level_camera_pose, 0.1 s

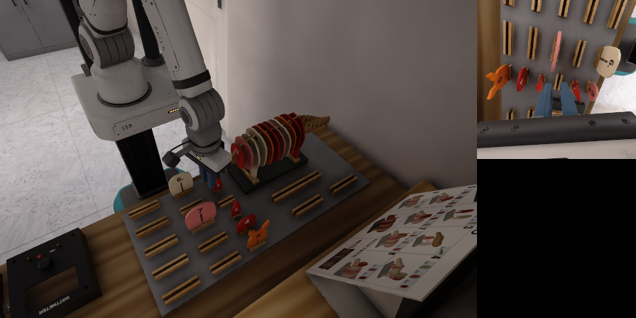R -61 538 410, 0 100 1, -76 0 66, 12. Base. Camera 1495, 2 74 67, 100 -3 0
R485635353500600501424500566012 B500500500

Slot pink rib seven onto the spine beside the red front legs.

R478639347499600500435499576012
